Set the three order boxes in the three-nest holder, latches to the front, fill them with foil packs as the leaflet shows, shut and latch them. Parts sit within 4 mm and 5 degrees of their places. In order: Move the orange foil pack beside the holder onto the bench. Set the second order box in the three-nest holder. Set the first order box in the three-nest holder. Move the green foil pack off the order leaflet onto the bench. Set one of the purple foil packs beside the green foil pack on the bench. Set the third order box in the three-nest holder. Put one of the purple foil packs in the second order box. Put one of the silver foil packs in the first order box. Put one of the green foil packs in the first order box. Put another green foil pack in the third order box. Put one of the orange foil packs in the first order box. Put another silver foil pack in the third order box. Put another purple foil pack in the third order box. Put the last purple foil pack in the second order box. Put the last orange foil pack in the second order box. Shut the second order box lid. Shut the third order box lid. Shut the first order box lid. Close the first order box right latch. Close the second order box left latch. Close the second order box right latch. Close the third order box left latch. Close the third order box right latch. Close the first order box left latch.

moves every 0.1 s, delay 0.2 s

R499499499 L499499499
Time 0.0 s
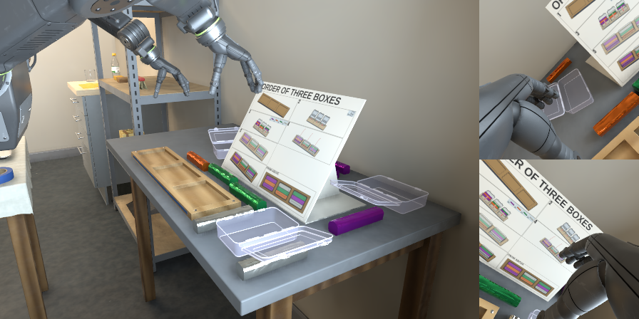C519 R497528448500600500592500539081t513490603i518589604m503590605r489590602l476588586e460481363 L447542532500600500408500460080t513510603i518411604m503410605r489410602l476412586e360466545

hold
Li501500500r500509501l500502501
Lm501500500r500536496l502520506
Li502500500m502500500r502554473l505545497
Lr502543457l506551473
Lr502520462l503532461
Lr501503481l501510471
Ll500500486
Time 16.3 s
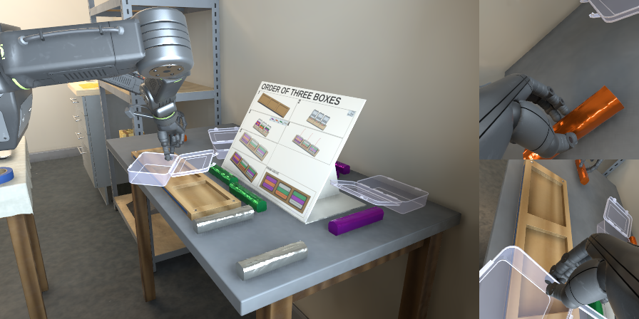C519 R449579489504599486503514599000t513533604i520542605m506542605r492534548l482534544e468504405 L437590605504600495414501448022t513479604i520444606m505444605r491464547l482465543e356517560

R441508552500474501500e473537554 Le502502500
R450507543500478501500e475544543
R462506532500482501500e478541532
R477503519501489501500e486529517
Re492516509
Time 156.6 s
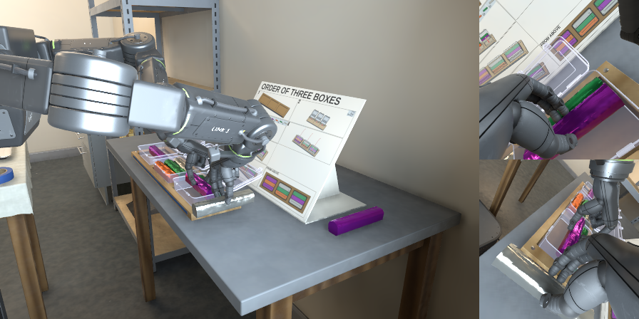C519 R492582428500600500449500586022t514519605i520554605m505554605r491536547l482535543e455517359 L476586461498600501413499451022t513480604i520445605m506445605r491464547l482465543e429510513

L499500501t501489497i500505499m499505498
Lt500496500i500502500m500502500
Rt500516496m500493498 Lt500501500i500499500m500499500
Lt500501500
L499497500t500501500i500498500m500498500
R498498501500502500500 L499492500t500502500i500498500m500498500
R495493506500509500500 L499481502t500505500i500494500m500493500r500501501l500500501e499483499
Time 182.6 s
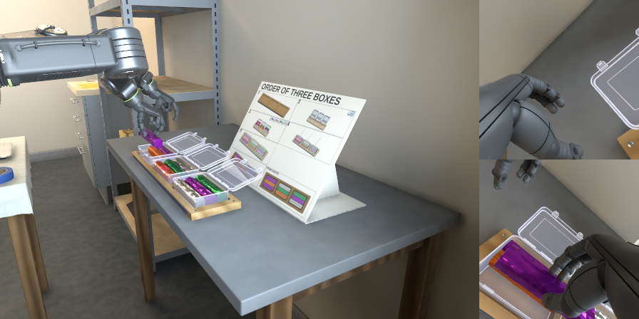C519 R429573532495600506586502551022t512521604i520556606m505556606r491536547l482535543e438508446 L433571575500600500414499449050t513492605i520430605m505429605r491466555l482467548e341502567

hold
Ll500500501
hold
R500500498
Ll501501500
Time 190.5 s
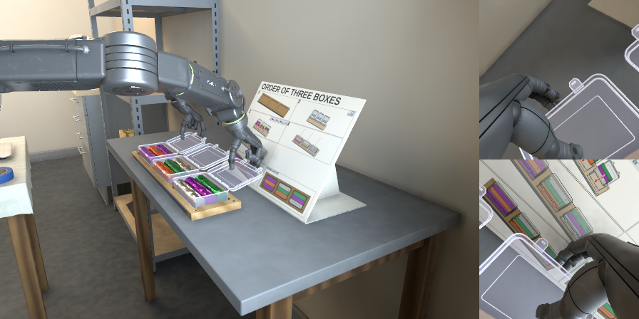C519 R502582475482598490585521549050t512508605i520571606m505571606r491534555l482533550e453512406 L458582552482598489415479451050t513492605i520429605m505429605r491466555l482468550e373511551

R477457487e497472476 L476458487e481472511
R469456482i499499500 L468457483e475470513
R461461478 L461461478e472471513
R454470474 L455470474
R450480472 L450479472
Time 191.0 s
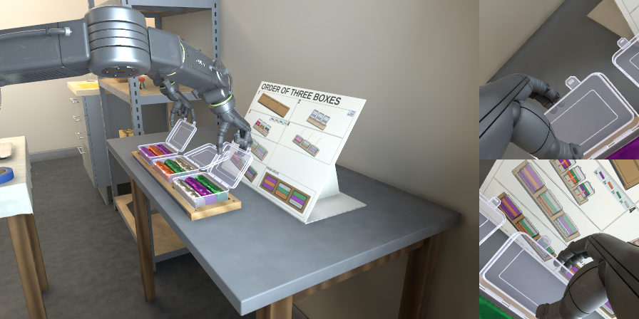C519 R493568470483598490585520549051t512508605i519571606m505571606r491534555l482533550e452503397 L449569547483598490415480451050t513492605i520429605m505429605r491466555l482468550e366502556

R448492471 L448492471
R449503471 L448503471
R454512474e492503472 L454512474e479499509
R462517478 L461518478
R469522482 L469522482
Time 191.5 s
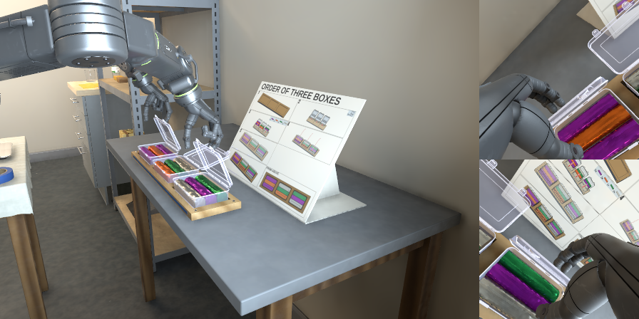C519 R474563459483598490585520549050t512508605i519570606m505571606r491534555l482533550e448498380 L430563536483598490415481451050t513492605i520429605m505429605r491466555l482468550e353494561

R474525485 L474525485
R478526488 L479526488
R482522490 L482523490
R486507493 L486508493
R489490498 L490491496501500499500
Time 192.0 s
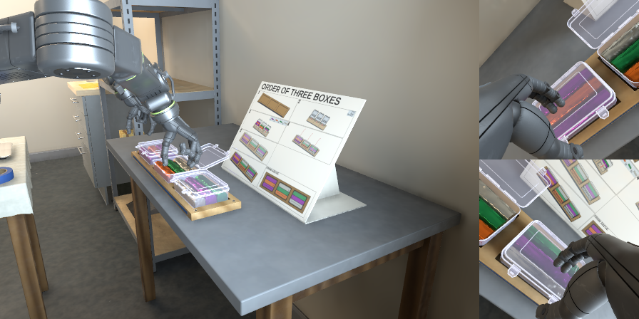C519 R463572453482598490585521549050t512508605i519570606m505571606r491534555l482533550e446501373 L419572529483598490415480451050t513492605i520429605m505429605r491466555l482468550e348497564

R490478513501500499500e502488510 L496482506505500492500
R489475530502500497500e507484527 L502482516510500484500
R487480548502500496500e512483547 L508491529514500476500
R485486561502500495500 L511499537517501471500
R484493568503500495500 L510505534515501472500e479521508
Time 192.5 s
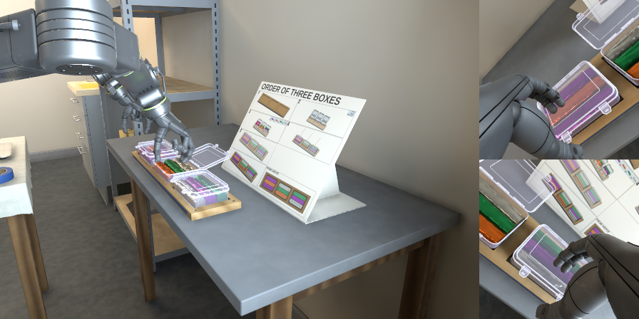C519 R459568457484598491585519549050t512508605i519570606m505571606r491534555l482533550e447500374 L417570531492600496414491450050t513492605i520429605m505429605r491466555l482468550e344498565

R483499571503500495500 L507507525512501478500e485520506
R484504569504500495500 L504505513508500486500
R484509564504500495500
R487511552
R490511538503500496500
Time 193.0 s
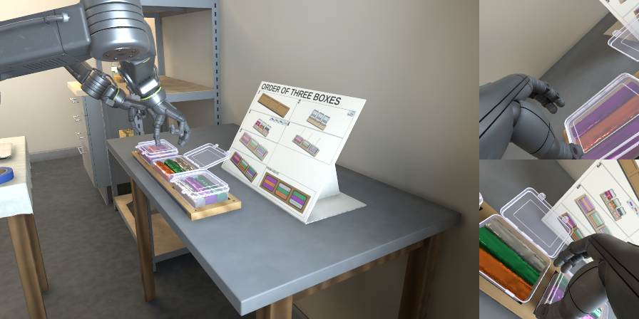C519 R453567484490599494586512549050t512508605i519570606m505571606r491534555l482533550e451496400 L422571543522597513416526452050t513492605i520429605m505429605r491466555l482468550e337504568

R494508522 L499499499500500499500
hold
hold
hold
hold
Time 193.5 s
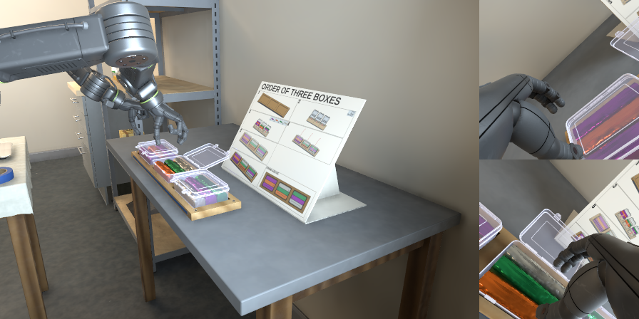C519 R450570496494600496587507549050t512508605i519570606m505571606r491534555l482533550e450500416 L422571543524596514417528452050t513492605i520429605m505429605r491466555l482468550e336505568

L500500499
R502499500
R513498507499500502500e499500505
R527497515498500504500e498501510
R543495524497500506500e496504520
R554494531496500507500
R559495533496500507500i501500500
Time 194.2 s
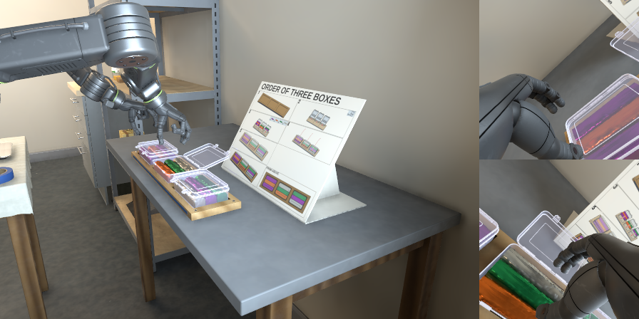C519 R454570498492600495586509549050t512508605i519570606m505571606r491534555l482533550e450500417 L422571543524596514417528452050t513492605i520429605m505429605r491466555l482468550e336506568

R557498532497500507500
R547507526 L499499499
R536517520
R523526512500500500500
R514530506
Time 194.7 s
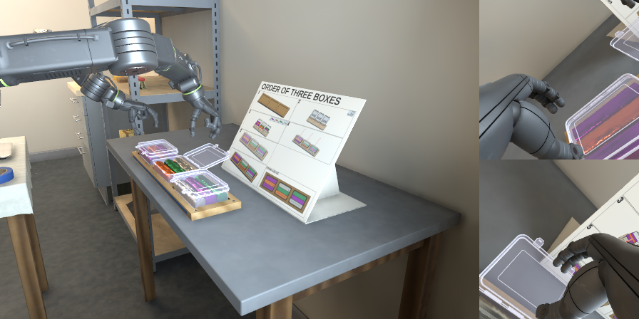C519 R475569511482598490585521549050t512508605i520570606m505571606r491534555l482533550e447506430 L422572543524596514417528452050t513492605i520429605m505429605r491466555l482468550e336506568

R506529502
R501525499e496512506
R494518496e500506501
R489508493
R487493491
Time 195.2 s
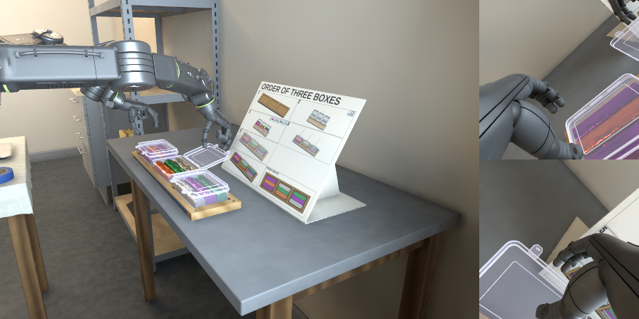C519 R481580514481598489585522549050t512508605i520570606m505571606r491534555l482533550e444515437 L422572543524596514417528452050t513492605i520429605m505429605r491466555l482468550e336506568

R487477490
R483464489
R478457486i499500500
R469457482
R462461477e506468473
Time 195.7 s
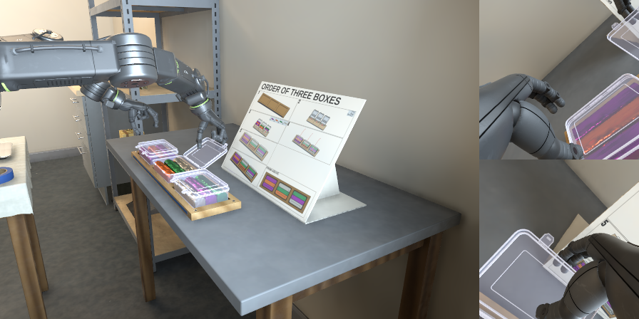C519 R477577512482598490585520549051t512508605i520571606m505571606r491534555l482533550e446511433 L422572543524596514417528452050t513492605i520429605m505429605r491466555l482468550e336506568

R455470473m500500499e505471472
R451480471e504476472
R448493469e503484476
R449503470e503492480
R455512473e502497487
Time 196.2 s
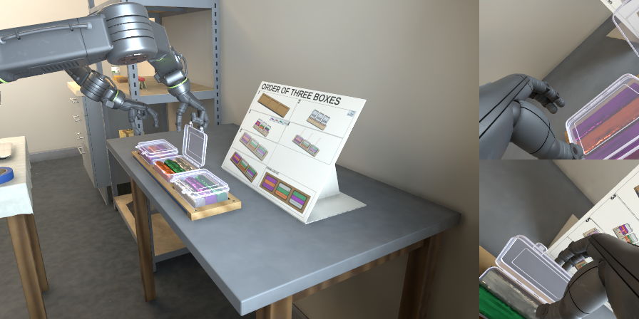C519 R462563504483598490585520549051t512508605i519571606m505571605r491534555l482533550e449498421 L422571543524596514417528452050t513492605i520429605m505429605r491466555l482468550e336506568

R462518477
R469522481
R473524484
R478525487
R482523489
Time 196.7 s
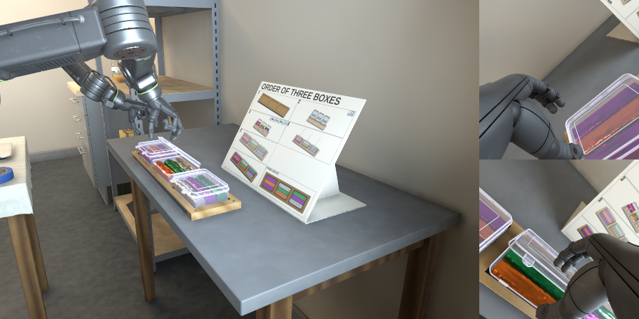C519 R445567494483598490585520549051t512508605i519571606m505571605r491534555l482533550e450497415 L422572543524596514417528452050t513492605i520429605m505429605r491466555l482468550e336506568

R487508492
R492492494501500499500e498487498
R504482494505500492500e496475494
R516482493509500484500e496477491
R529490491514500475500e500490486
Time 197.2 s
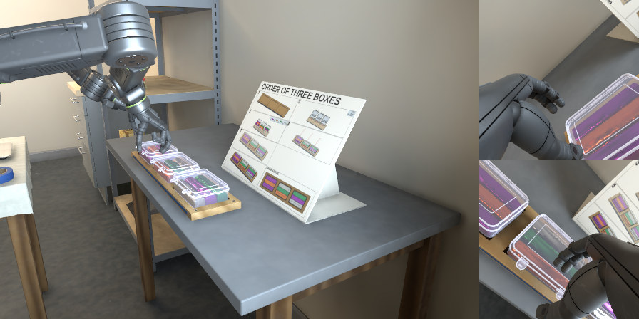C519 R438573490482598490585520549051t512508605i519571606m505571605r491534555l482533550e450499415 L422572543524596514417528452050t513492605i520429605m505429605r491466555l482468550e336506568

R537498490516500470500e503505485
R534504492516500473500e505513487
R525507494513500478500e505516492
R514506497
R506504498504500493500
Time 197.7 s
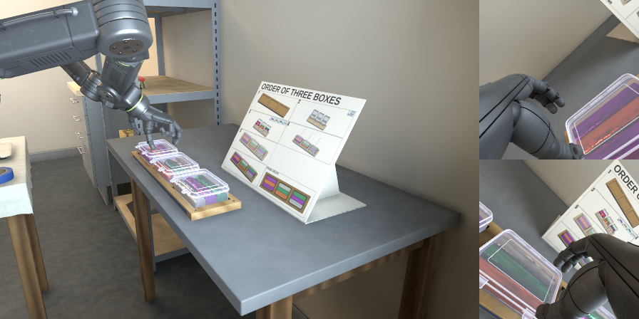C519 R450570487512599506586486549050t512508605i519571606m505571605r491534555l482533550e450495410 L422572543524596514417528452050t513492605i520429605m505429605r491466555l482468550e336506568

hold
hold
hold
R499499499
hold
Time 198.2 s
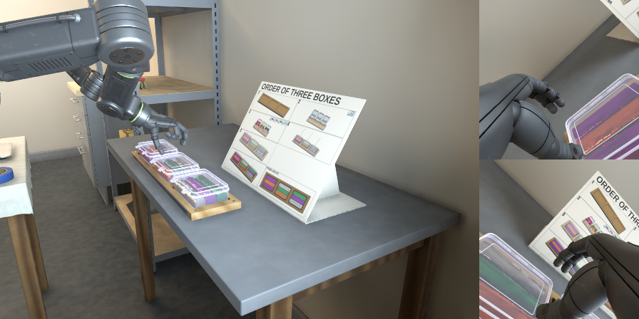C519 R454572487524596513583473548050t512508605i519571606m505571605r491534555l482533550e451498409 L422572543524596514417528452050t513492605i520429605m505429605r491466555l482468550e336506568

hold
R499498499
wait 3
R500503500t501497500i501503500m500503500 L500503500t500503500i500496500m500497500
R500507500t501491500i501509500m500509500 L501507500t500509500i500491500m500491500
R501510500t500486500i500514500m500514500 L501509500t500514499i500486500m500486500
R501510500t500485499i500514499m500515500 L502510500t500515498i500486499m500485500
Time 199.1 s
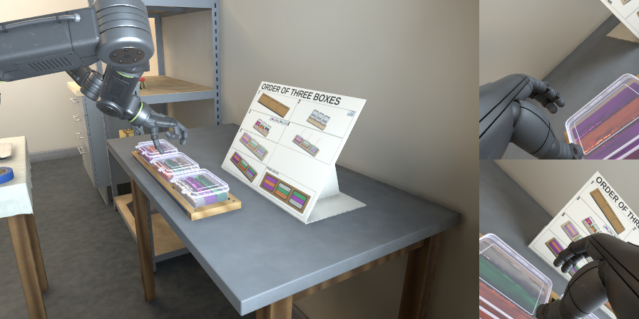C519 R454571487524596513583473548051t512507605i520571606m505571605r491534555l482533550e451498409 L422572543524596514417528452051t513493605i520429605m505429605r491466555l482468550e336506568

R501510500 L502509500i500491499
R501509500i500504499 L501509500i500496499
R501509500 L501509500
R501509500 L501508500
R499512499t500499500e500507505 L500512499e502514501
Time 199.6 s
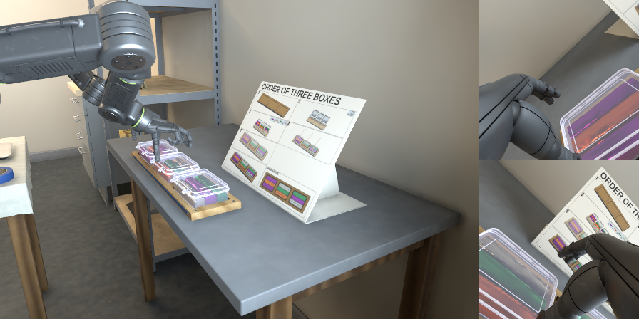C519 R454575488524596513583473548081t513491604i520588605m505589605r491534555l482533550e451501410 L423576543524596514417528452080t513510603i520411604m505411605r491466555l482468550e338508568

R498515498e500509506 L498516498
R497518498e501511505 L497518498
R498518499e500513507 L498518499
R501515500 L500515500
R504512501 L503511501
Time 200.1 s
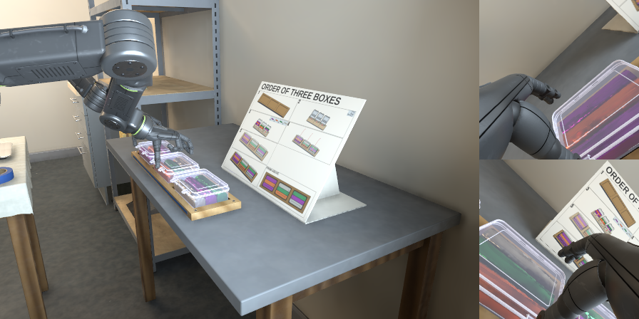C519 R454581488524596513583473548081t513489603i520589604m505589605r491534555l482533550e452505412 L423581543524596514417528452080t513510603i520412605m505411605r491466555l482468550e339512568

R504507502 L504506502
R503503501 L503502501
R496497497 L496498497
R491493492 L492493492
R495490486 L496489484
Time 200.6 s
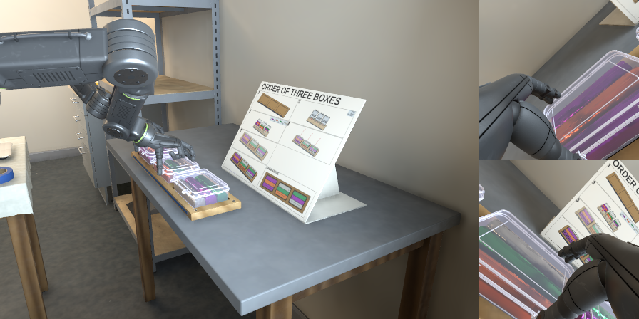C519 R455585488524596513584473548081t512489603i520589604m505589605r491534555l482533550e452508413 L424586544524596514417528452080t513511603i520412605m505411605r491466555l482468550e340515568

R504489479e501491480 L506485475
R514487471e501487468 L518483465
R521486465 L526482459
R525486462e499495447 L527485461e546490483
R526488461e497506441 L523491467e540491482
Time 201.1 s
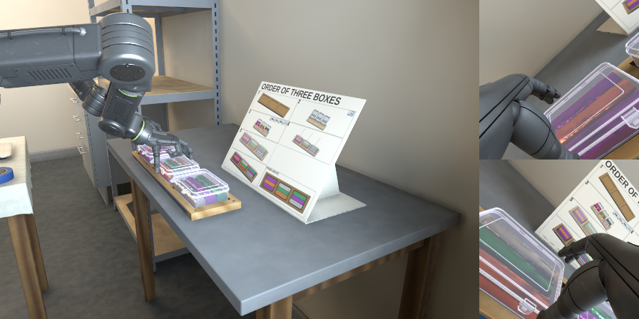C519 R455582483524596513583473548081t513489603i520589604m505589605r491534555l482533550e452505407 L425582538524596514417528452080t513511603i520412605m505411605r491466555l482468550e344514567

R523492467e495514447 L514501479
R519496474e494518457 L506511488
R511504484e496521472 L500517496
R504511492e499519485 L499518499
R500517496e500517496 L501515501
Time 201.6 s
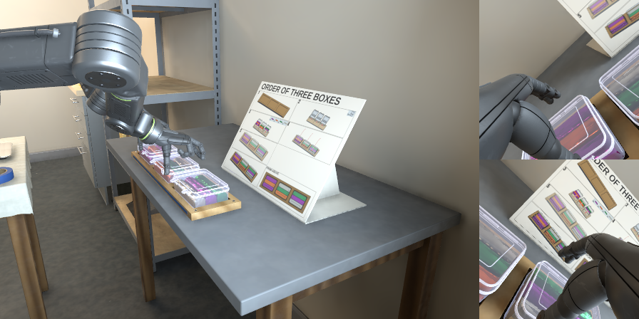C519 R465578469523596514584473548081t513489603i520589604m505589605r491534555l482533550e451506387 L433579526524596514417528452080t513511603i520412605m505411605r491466555l482468550e358512562

R499518498e502514503 L503512503
R501516500e501510505 L505507504
R503511502e500505506 L507502505
R504506503 L506500504
L504499502
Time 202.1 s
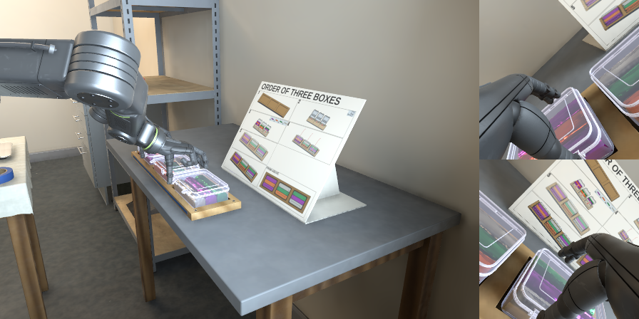C519 R466584467523596513584473548081t513489603i520589604m505589605r491534555l482533550e451513384 L434585526524596514417527452080t513511603i520412605m505411605r491466555l482468550e359516561

R496498498 L495497497
R492494493 L487494491t500495502
R496489484 L490491484t500494502
R505485475 L498489477t500498501
R517482466e485498455 L510486469e526495485
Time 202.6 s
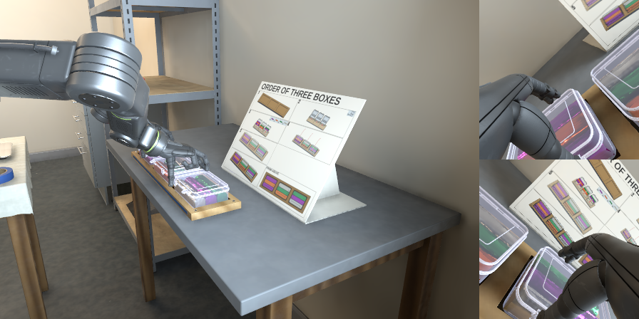C519 R467585467524596513583473548081t513489603i520589604m505589605r491534555l482533550e451513384 L434585526524596514417528452080t513512603i520412605m505411605r491466555l482468550e359516561

R525482460e480498450 L518485463t500501500e534493479
R526486462e480498455 L524485460t500501500e541485471
R523491468e483498468 L525487460e543479466
R514502480 L522491467e538477466
R507511489 L518496475e529479472
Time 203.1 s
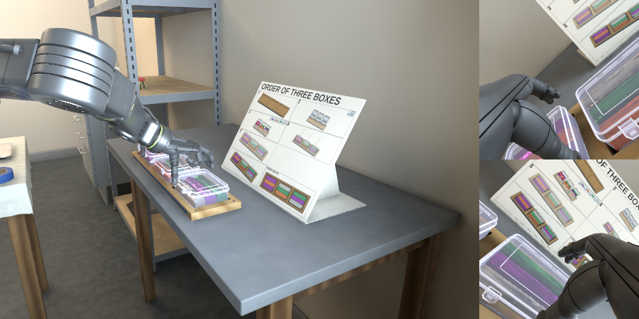C519 R473579455523596513583473548081t513489603i520589604m505589605r491534555l482533550e445512368 L438580515524596514417528452080t513510603i520412605m505411605r491466555l482468550e368514555

R501517496 L510504485e520490479
R499518499 L504511492
R500515502 L499517497
R503511503 L498518499
R505506504 L500515501
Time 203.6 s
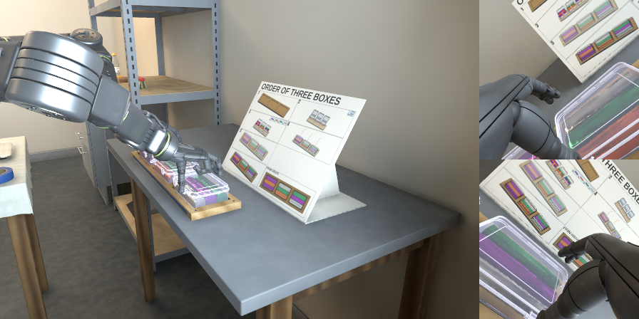C519 R477582449523596514583473548081t513489603i520589604m505589605r491534555l482533550e443513364 L445580505524596514417528452080t513510603i520412605m505411605r491466555l482468550e380507545

R506502505 L503511503
R506500504 L506507504
L507503505
R495496498t500504501 L506501505
R485492492t500506502
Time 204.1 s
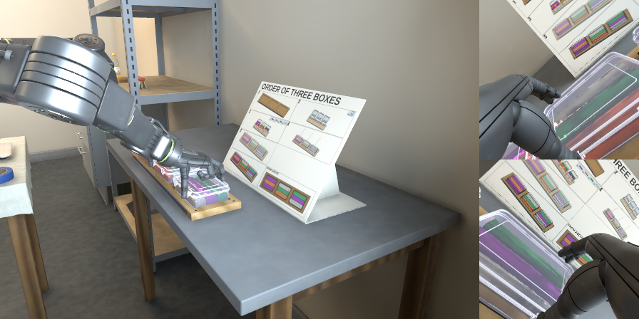C519 R479585451523596513584473548081t513486602i520589604m505589605r491534555l482533550e444514366 L445585505524596514417528452080t513511603i520412605m505411605r491466555l482468550e381511544

R480483490t500507502 L494497498e500496499
R480474490499498501500t500503501 L484492493t500496502
R481462491496491506500t499500500 L480484490t500495502
R480452492491482512500t500498500 L480475492500501501500t500498501e497474501
R475451493485472518500e484474480 L481465500499504503500e489460506
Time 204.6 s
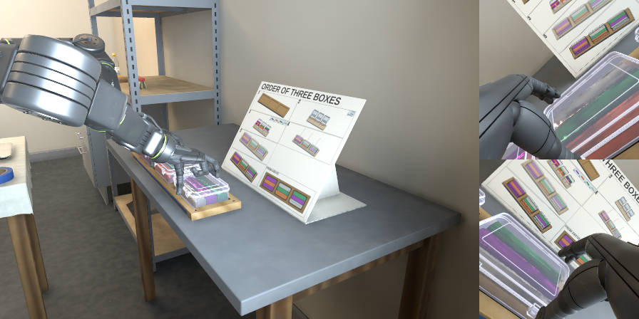C519 R474581448523596513583473548081t513491603i520589604m505589605r491534555l482533550e442514362 L446585505524596514417528452080t513512603i520412605m505411605r491466555l482468550e381511544

R471455494482466521500t500499500 L478458510498508506500t500501500e475450515
R472464497482467519500 L472455524496512509500e451457534
R478473499486473515500 L464456536495516513500e431461543
R486483501491483509500 L457463546494519515500
R492491501495491505500 L452471550494521516500e409484542
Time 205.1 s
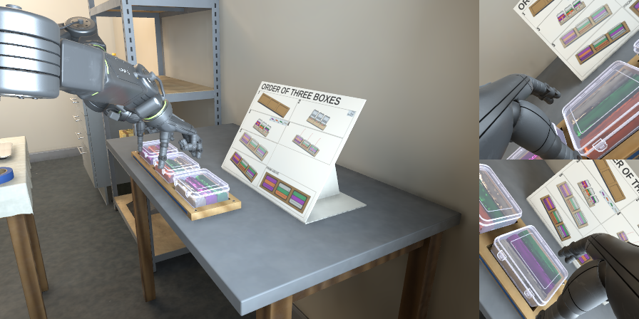C519 R465565444501600498566501575081t513490603i520589604m505589605r491534555l482533550e436505355 L437572506520597511412523457080t513511603i520412605m505411605r491466555l482468550e374497548

L450481550494522517500e410500536
L452489548495522517500e417514529
L460495541496519515500e436517519
L469498531497516513500e456516511
L481499519
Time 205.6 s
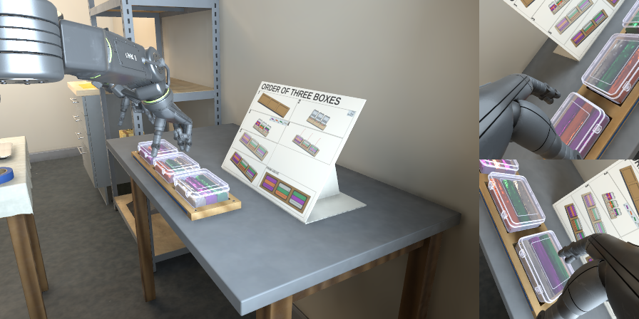C519 R461561444493599490553512584081t513490603i520589604m505589605r491534555l482533550e437502356 L419562524500600501402500482080t513511603i520412605m505411605r491466555l482468550e340491565

L490499509499506505500
hold
hold
hold
hold
